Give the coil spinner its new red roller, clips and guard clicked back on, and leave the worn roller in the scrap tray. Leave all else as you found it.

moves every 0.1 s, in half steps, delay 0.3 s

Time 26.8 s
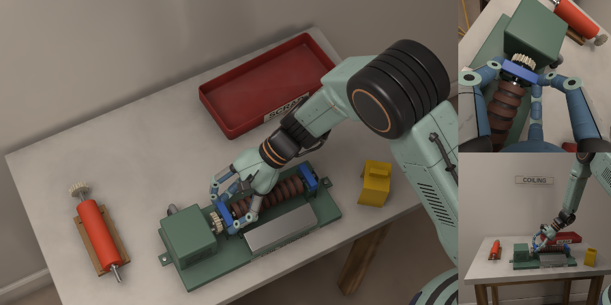C561 R491805383437571469456500590034t500444649i506508642m495508641e551684369

R500488500
R500478500
R501462502
R502458499
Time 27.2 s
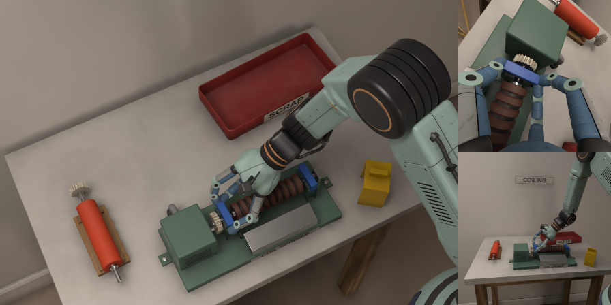C561 R491805382437571469456500590035t500446649i506510642m495510642e551683368

R500456500
R500458500
R500474500
hold
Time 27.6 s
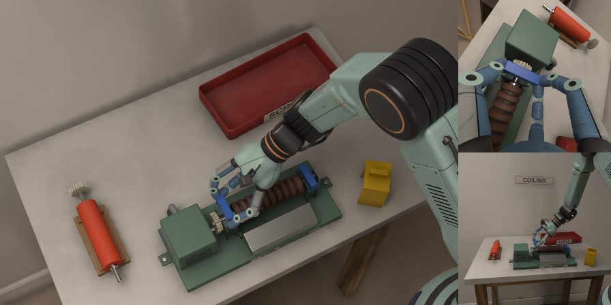C561 R491797382436571469456500590035t500447649i506510642m495510642e554679365

hold
R498500501
R502500501
R519500516500502500500
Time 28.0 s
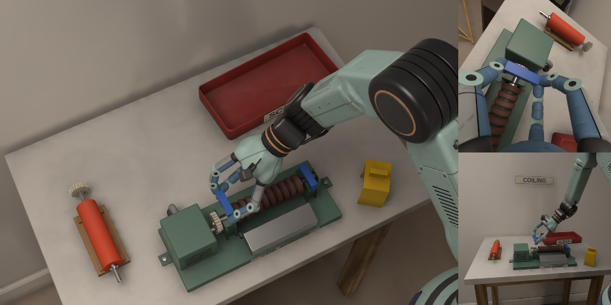C561 R491793382437571469456500590035t500447649i506510642m495510642e556675362

R536500534500506500500
R555500551500510500500
R568500562500512500500
R574500569500512500500
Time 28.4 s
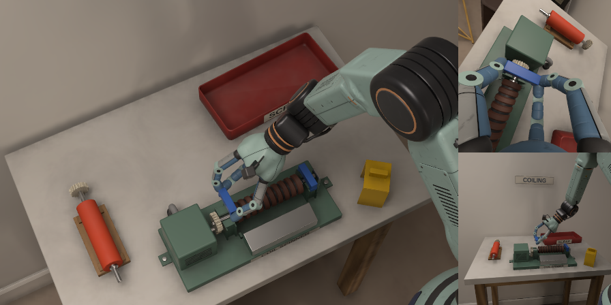C561 R494793384436571469457500590035t500447649i506510642m495510642e557675363

R577500571502514499500
R577500572502514499500
R579500570499514498500
R577500571499514498500
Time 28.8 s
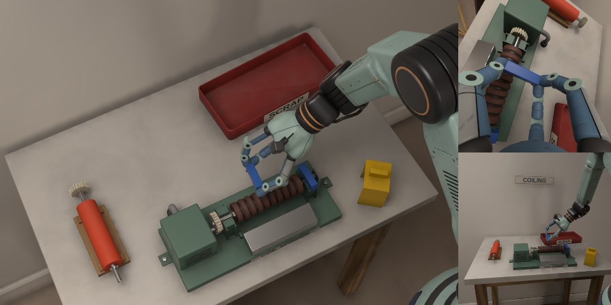C561 R510793401433571476467500594035t500447649i506510642m495510642e566676371

R577500571500514500500
R577500571500514500500
R577502572502514499500
R577506571502512499500
